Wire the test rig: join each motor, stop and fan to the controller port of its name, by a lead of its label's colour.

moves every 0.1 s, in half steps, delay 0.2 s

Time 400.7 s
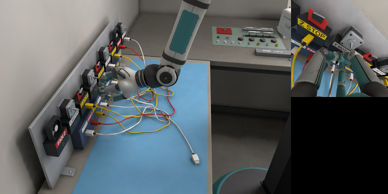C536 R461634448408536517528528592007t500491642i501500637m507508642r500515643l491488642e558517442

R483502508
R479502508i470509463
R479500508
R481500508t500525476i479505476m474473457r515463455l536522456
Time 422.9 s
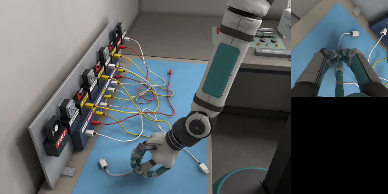C536 R496661386436577505532520593012t500486647i513495647m508511647r492511647l487495647e571520405

Rt500506500i495502500m497496500r503496500l506502500
Rm497495500r503496500
Rt500507499i494502499m496495499r504494500l508503500
Rt500508498i492502501m495493501r505493501l509503500
Rt500509499i492503501m494492500r505492500l511504499
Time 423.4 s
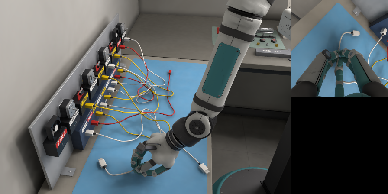C536 R496661386436577505532520593007t500489648i511496648m507510648r493510648l489496649e571520405

R504498502t500510498i490503498m493491497r506490497
R508498501500500502500i489503496r504493497l511504495
R514500502500498504500t500515492i482505491m489484491r511483491l519506491
R520500502500498504500t500524484i469510480m481474481r519472480l532511480
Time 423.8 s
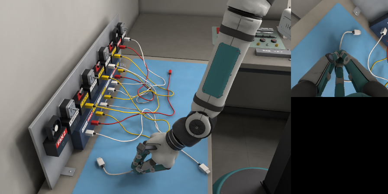C536 R497661386436577505532520593004t500491651i510497652m506508651r494509652l490496652e571520405

R522500503500498504500t500532477i457514468m474465469r526463468l543515468
R522500503501498506500m475466468r526464467l542515467
R526502505501498506500
R530502505501496508500i458514468
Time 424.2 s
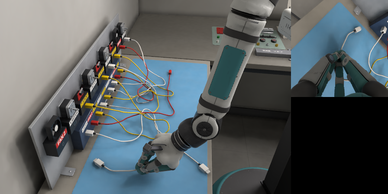C536 R500662385434575504530521593000t500492650i509496651m505505651r495507651l492496651e572520404

R534502506499496508500
R534502506499496506500
R531500508499496506500
R527502509499496506500
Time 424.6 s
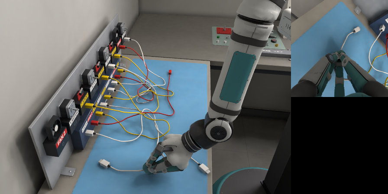C536 R506662386430571503526522594000t500492650i508496651m505505651r495506651l492496651e573520402

R521502508
R513500506502498502500
Rt500529479i460514470m475468470r524466470l540515469
Rt500516487i475509482m484480483r515479483l525510482
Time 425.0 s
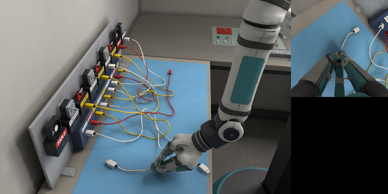C536 R511663387427569501523523595000t500492650i508496651m505505651r495506651l492496651e574520400

Rt500495495i502500495m500502494r500500494l500502493
Rt500484498i515496496m510515497r491514497l485497496
Rt500485499i515497496m511516495r490516495l484497494
Rm509514498r490516495l484496496
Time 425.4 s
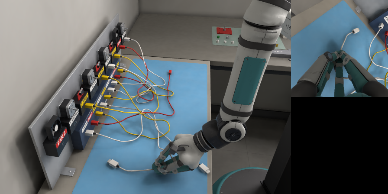C536 R512663387427568501522522595004t500488647i510495650m505507649r494507650l490495650e574521400

Rt500496500m504506500r495507499l492498500
Rr499501501l498499501
Rl501500502
R502496502
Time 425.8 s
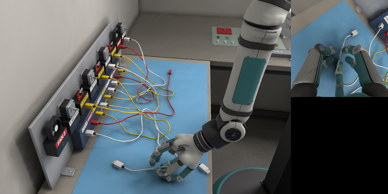C536 R512663387427568501522522595035t500475647i523493647m515520645r484522645l475492645e574521400

hold
R502494502
R502490502
R502486502
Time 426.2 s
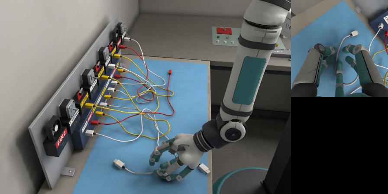C536 R512663387427568501522522595034t500475647i524493647m515520646r485521646l476492647e574520400

R500482502
R496476502498502500500
R490474501500504500500
R476472501500508500500
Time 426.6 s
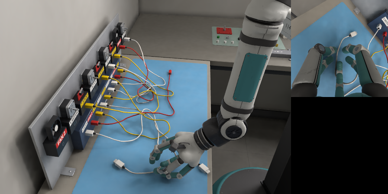C536 R512660387427568501523522595034t500475647i524493647m515520646r485521646l476492647e575517401

R462474500500514500500
R444480500500520500500
R430488498500524500500
R426496497500524500500
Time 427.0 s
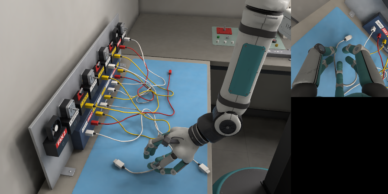C536 R506655387427568506528522593034t500475647i524493647m515520646r485521646l476492647e575515402

R432504500500524500500
R444510500500520502500
R460510499500514502500
R478506501500508500500
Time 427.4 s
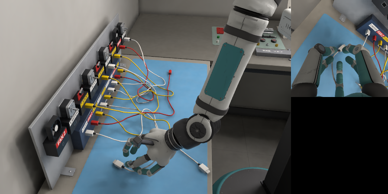C536 R491655387430569519545522587034t500475647i524493647m515520646r485521646l476492647e572521403

R490502503
hold
hold
R502498502
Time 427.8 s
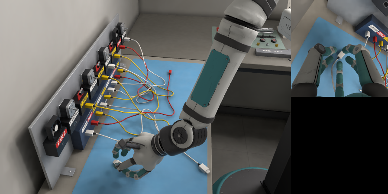C536 R485657387431568524551522583034t500475647i524493647m515520646r485521646l476492647e571526402

hold
hold
R499502506500508500500
R496506514500518500500
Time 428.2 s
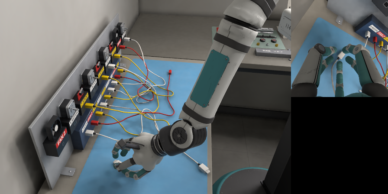C536 R484657387431568524551522583034t500475647i524493647m515520646r485521646l476492647e571526402

R496508518500524500500
R494506517500524502500
R494508517500524502500
R494508517500524500500
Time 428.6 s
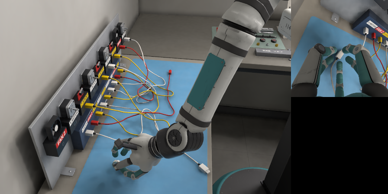C536 R483658390435568533561522576034t500475647i524493647m515520646r485521646l476492647e570531402

R496512514500516500500
R499516506
R502520504
R502518502t500501500i499500500l501500500
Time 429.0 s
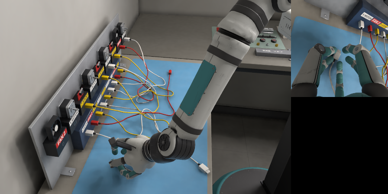C536 R482661392440568541571522567034t500475647i524493647m515520646r485521646l476492647e569535402

R504512502t500505500i495501500m498497500r502497500l504502500
R504508500t500505500r502496501l504502501
R504508500t500505500i494502500m498496500r501496501l504503500
R504506500t500505499i494502499m497496500r500495500l504503500
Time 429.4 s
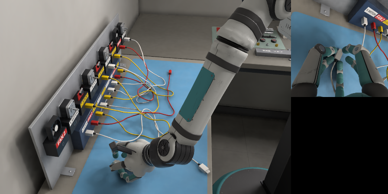C536 R482664392439568541571522567032t500477647i523493647m514520646r487520646l479492646e569539401

R504506502t500505500i494502500r500495500l504503500
R504506502t500505500i495502500m497496500r500495500l503503500
R504506500t500504500i495502500m497496500r500496501l503503500
R504504500t500505500i494502500m497496500r500496501l503503501
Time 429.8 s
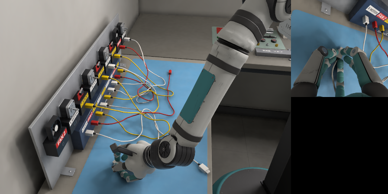C536 R483666392440568541571522567019t500483646i516495647m511516647r492516646l485493646e569540401

R506504501t500505500i494502500m497496500r500495501l503503501
R506506501t500505500i494502500m497496500r500495501l503503501
Rt500500499i492502501m499499499r497498500l504503500
Ri491502500l500502500
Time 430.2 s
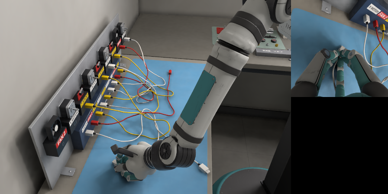C536 R483666392440568541571522567010t500488647i511497648m509512647r495512647l490495647e570540401

R504502502i491503498
R504498502t500509496i488504492m493491495r503490496l509505495
R504490502l510505494
R504478502i489503492
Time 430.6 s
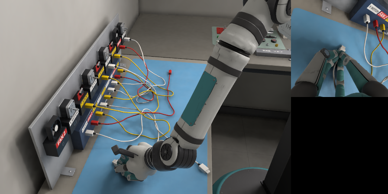C536 R484666391439568542571523567011t500487647i508498651m509512647r495511646l491495647e570541400

R502468502i490502493r504492495
R502462502
R502466502498502500500t500502500i498500500m498498500r499499500l501502500
R502472502t500505500m497496500
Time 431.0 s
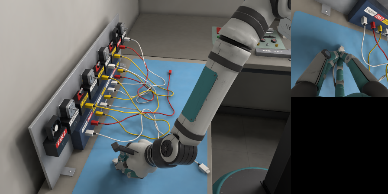C536 R484663391439568541571523567006t500490647i506499649m508510647r495509647l492496647e570537401

R502484502i498500499m496495499
R502492502t500508499m495492500l503501498
Rt500509499m494491500
Rt500510498m493490498
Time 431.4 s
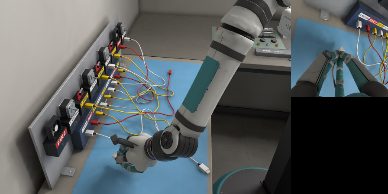C536 R484657391440568541571523566008t500489649i508499650m507511649r493511648l489497649e570532401

Rm493489495
Rt500513493i486502494m491485492r507490494l514504493
Rt500513493
R507488507502492502500m492485492
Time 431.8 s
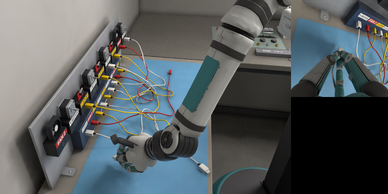C536 R484657391440568541571523566006t500492651i509499650m505510652r492511648l488497649e570532401

R514472516505478507500r507490494
R525458525507470511500
R536452534507468511500
R544452541507468511500
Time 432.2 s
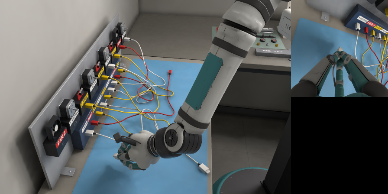C536 R486653393434565537563523574004t500493650i508500650m504510652r493510648l490497649e571524402

R543456543509468511500
R536470536509468511500i486502493
R527484525507468511500
R516494516505476507500
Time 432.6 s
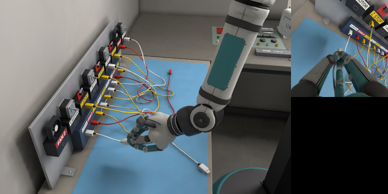C536 R493645400423559524545523586004t500493650i508500650m504510652r493510648l490497649e573513406

hold
R502498502
hold
hold
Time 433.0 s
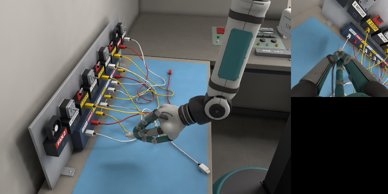C536 R497643403417554513528521593004t500493650i508500650m504510652r493510648l490497649e572511409

hold
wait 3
R526474515502496498500
R550450534504494496500
R550438572506496497500
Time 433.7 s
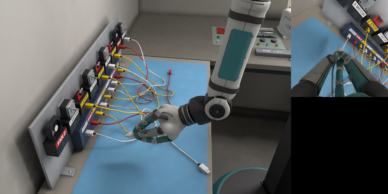C536 R497642403417554513528521594004t500493650i508500650m504510652r493510648l490497649e573508410

R530442606508500497500
R488460623506504501500
R449478625504504504500
R417496609503504510500
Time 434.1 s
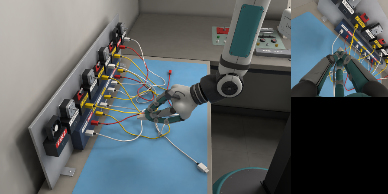C536 R506632417418556513526516595004t500493650i508500650m504510652r493510648l490497649e575497418

R399506589504502515500
R394512562502500516500
R400514543500500516500
R419512523501500510500
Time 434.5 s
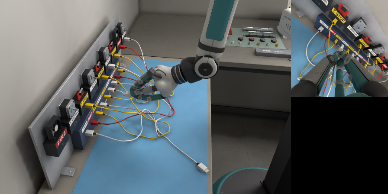C536 R489630440415550517528515595004t500493650i508500650m504510652r493510648l490497649e567500435

R440510511501500506500
R470504503
R492500501
hold
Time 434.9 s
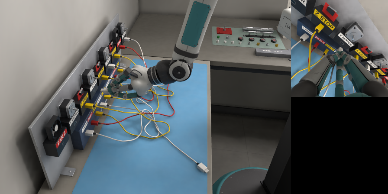C536 R471633447411543517526517595004t500493650i508500650m504510652r493510648l490497649e561510441

hold
hold
hold
R502498498
hold
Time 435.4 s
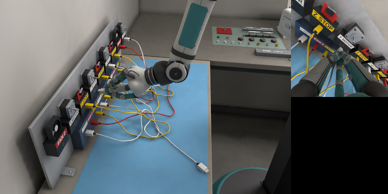C536 R470633447411542517526517595004t500493650i508500650m504510652r493510648l490497649e561511441

hold
hold
R492498503502500498500
R483496504506500497500
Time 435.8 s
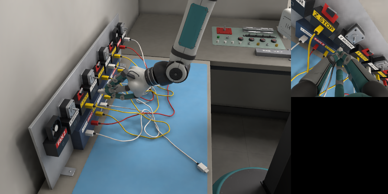C536 R470633446411542517526517595004t500493650i508500650m504510652r493510648l490497649e561511441

R485496504
R491498505
R493498505
R494498503
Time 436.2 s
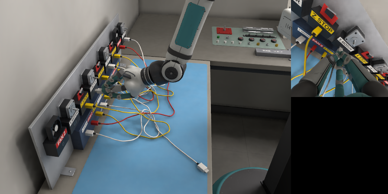C536 R467633447412543518527514595004t500493650i508500650m504510652r493510648l490497649e561511441

R494498503
R492496503
R492496503
hold
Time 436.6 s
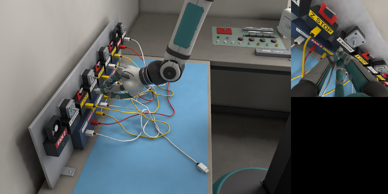C536 R466633447412543518527514595004t500493650i508500650m504510652r493510648l490497649e560512441

hold
R490496503
R486494502
R483494504
R481494504
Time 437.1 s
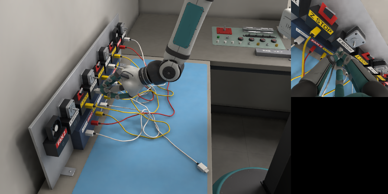C536 R465633447412544518527513595004t500493650i508500650m504510652r493510648l490497649e560512441

R477496505
R475496507
R473494507
R477496505
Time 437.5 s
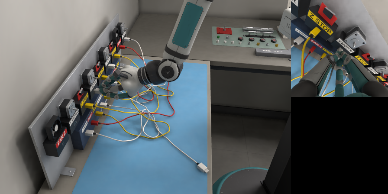C536 R465633447412545519527513595004t500493650i508500650m504510652r493510648l489497649e560512441

hold
hold
hold
R488496503
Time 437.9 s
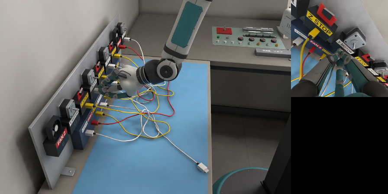C536 R464633447412545518527513595004t500493650i508500650m504510652r493510648l490497649e560512442

R496496502
R498498502
hold
hold
R498498502
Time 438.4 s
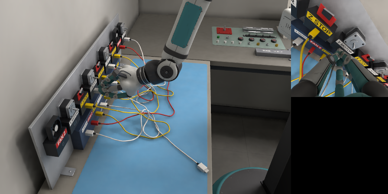C536 R464633447412544518527514595004t500493650i508500650m504510652r493510648l490497649e560512441

hold
R502498500
Rm492485492
Rt500507495i491500495m495489494r505494495l508502494
Rt500505496i493500496m496491495r505493498l508502497
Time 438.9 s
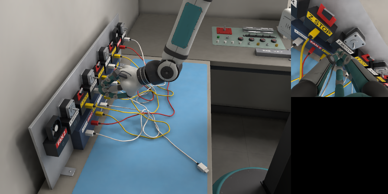C536 R464633447412543518527514595004t500493650i508500650m504510652r493510648l490497649e560512441

R504498500502498504500t500499497i500497496m501497495r502497498l502500498
R506498501501498508500t500502497i497499497m499494495r504494499l506501498
R508500501501500510500t500500498i500498497m501497496r503497498l503501497
R512500499501500512500t500502498i498500498m499496497r504495497l505502496
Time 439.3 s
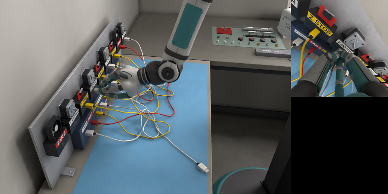C536 R464633447411541518526513596006t500490649i510498649m505510650r493510649l489496649e560512441

R516496498501500510500t500499498i501499498m500499497r502498496l502502496
R522494499501500506500t500496499i503498499m502502498r498501496l498500496
R529490497t500493499i507497499m503505498r495505496l494499496
R532486498t500490500i509496500m505507499r493509499l491498499
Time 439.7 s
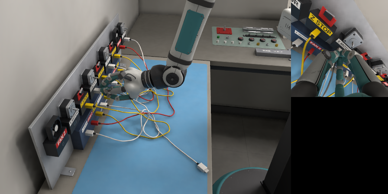C536 R466632447408535518525515596007t500488647i511497647m507510648r494509647l489496647e559515440

R545480493500496498500t500490500i511496500m506509500r492510502l489497502
R562476489500488496500t500493500
R583470477499472490500m503504500r497504501
R600474467498456484500
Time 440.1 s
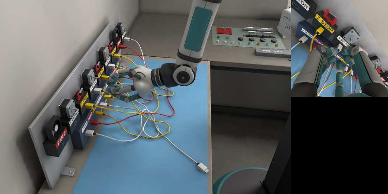C536 R475629445408535516522514596028t500477647i521493647m513518647r487517646l480494646e561511439

R603484462494444483500
R597496459492438485500
R585504458489436487500
R576510456487438486500
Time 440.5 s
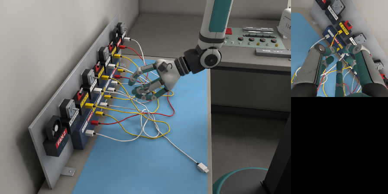C536 R495625436412545485491516598033t500475647i524492647m514520647r485520646l477493647e567498446

R569516458489438489500
R565518457491434491500
R561522459493432491500
R557524458497430494500
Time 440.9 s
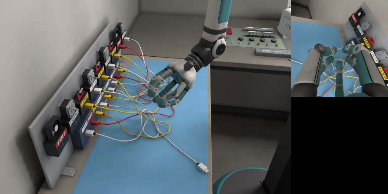C536 R512628425432549445451525583033t500475647i524492647m515520647r485520646l477493647e568496457

R553528458502426498500
R549530459506426501500
R547530461510426501500
R543532461512426503500
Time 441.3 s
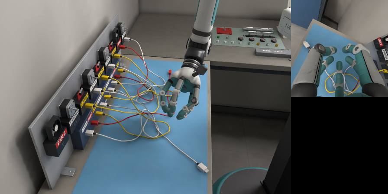C536 R525633414470550419417528548033t500475647i524492647m515520647r485520646l477493647e565502463

R541534460514428504500
R539540458516430504500
R539544456517432506500
R537550458517436506500
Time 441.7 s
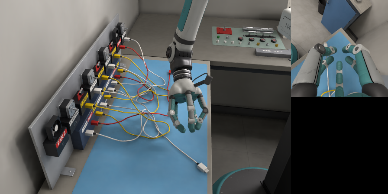C536 R535641406514557419403524500033t500475647i524492647m515520647r485520646l477493647e561508457

R532554465515446506500
R523552476510462503500
R514540487506480503500
R506520499502492500500
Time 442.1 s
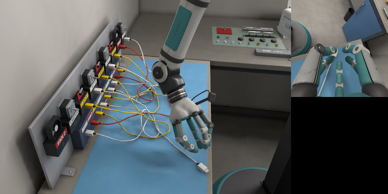C536 R543653398543567439410522461033t500475647i524492647m515520647r485520646l477493647e558517443

hold
R502498502
hold
R500502496
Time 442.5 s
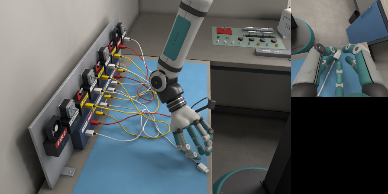C536 R544657397546568443413523456033t500475647i524492647m515520647r485520646l477493647e557522439

R501514488
R502524484
R501526490500502500500
R500522498
